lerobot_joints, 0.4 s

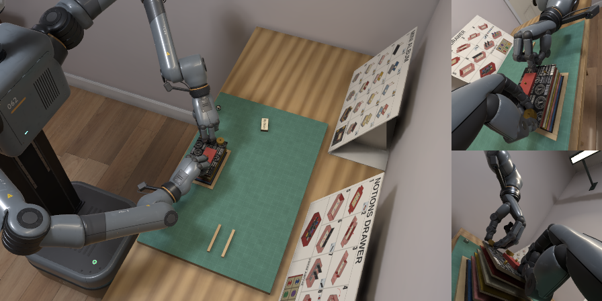R joints 71 41 -93 77 -129 -34 -149, 571 111 91, 27 76 -59, 20 55 81, 0, tips 23 44 80, 23 36 118, 6 44 75, -13 41 66. L joints 95 89 -116 125 79 -22 15, 530 217 93, 0 1 -100, -72 69 0, 13, tips 19 -33 123, 25 -65 124, 6 -61 124, -14 -43 57. Torso joints 636. Base. Camera 920 -567 1205, -22 55 -81, 93 38 0
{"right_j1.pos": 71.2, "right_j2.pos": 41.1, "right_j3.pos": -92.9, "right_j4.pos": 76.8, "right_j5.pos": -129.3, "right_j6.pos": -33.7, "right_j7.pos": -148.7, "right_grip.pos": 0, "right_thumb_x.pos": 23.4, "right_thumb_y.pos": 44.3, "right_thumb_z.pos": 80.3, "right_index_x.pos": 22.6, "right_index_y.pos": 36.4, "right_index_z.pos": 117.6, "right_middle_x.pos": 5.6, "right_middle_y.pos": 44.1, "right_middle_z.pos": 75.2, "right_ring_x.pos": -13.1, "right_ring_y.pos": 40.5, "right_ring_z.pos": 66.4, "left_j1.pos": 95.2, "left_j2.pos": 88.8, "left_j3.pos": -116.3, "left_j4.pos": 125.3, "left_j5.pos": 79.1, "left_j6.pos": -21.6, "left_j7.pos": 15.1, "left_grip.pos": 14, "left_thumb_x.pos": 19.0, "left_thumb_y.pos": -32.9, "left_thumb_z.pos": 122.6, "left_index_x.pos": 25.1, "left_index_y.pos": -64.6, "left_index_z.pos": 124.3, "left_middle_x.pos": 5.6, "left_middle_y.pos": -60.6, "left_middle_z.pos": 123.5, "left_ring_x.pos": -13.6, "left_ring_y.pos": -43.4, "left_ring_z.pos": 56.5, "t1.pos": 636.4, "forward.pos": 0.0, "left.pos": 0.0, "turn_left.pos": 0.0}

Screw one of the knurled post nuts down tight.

{"right_j1.pos": 70.9, "right_j2.pos": 40.0, "right_j3.pos": -92.6, "right_j4.pos": 76.0, "right_j5.pos": -129.2, "right_j6.pos": -33.4, "right_j7.pos": -149.1, "right_grip.pos": 1, "right_thumb_x.pos": 23.4, "right_thumb_y.pos": 44.6, "right_thumb_z.pos": 80.0, "right_index_x.pos": 23.6, "right_index_y.pos": 44.4, "right_index_z.pos": 122.6, "right_middle_x.pos": 5.6, "right_middle_y.pos": 43.9, "right_middle_z.pos": 75.5, "right_ring_x.pos": -12.9, "right_ring_y.pos": 40.5, "right_ring_z.pos": 66.3, "left_j1.pos": 93.6, "left_j2.pos": 86.6, "left_j3.pos": -109.3, "left_j4.pos": 118.7, "left_j5.pos": 111.6, "left_j6.pos": -27.3, "left_j7.pos": -24.0, "left_grip.pos": 0, "left_thumb_x.pos": 21.1, "left_thumb_y.pos": -68.8, "left_thumb_z.pos": 104.6, "left_index_x.pos": 23.1, "left_index_y.pos": -43.8, "left_index_z.pos": 116.4, "left_middle_x.pos": 5.6, "left_middle_y.pos": -46.0, "left_middle_z.pos": 116.4, "left_ring_x.pos": -13.6, "left_ring_y.pos": -43.4, "left_ring_z.pos": 56.6, "t1.pos": 636.2, "forward.pos": -0.1, "left.pos": 0.1, "turn_left.pos": 0.0}
